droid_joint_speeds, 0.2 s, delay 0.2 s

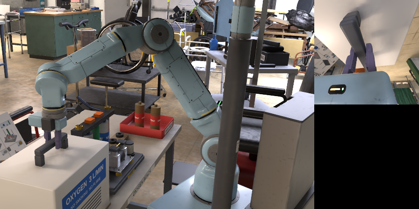R joints -26 29 36 94 -39 75 -66, 383 394 286, -1 0 -100, -93 -37 1, 22. Torso joints 501. Base. Camera -419 925 735, 59 -74 -32, -77 -64 4

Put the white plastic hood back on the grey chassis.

[0.00, -0.02, 0.01, -0.03, 0.00, 0.06, -0.04, 1.00, 0.000, 0.000, 0.000, 0.00]
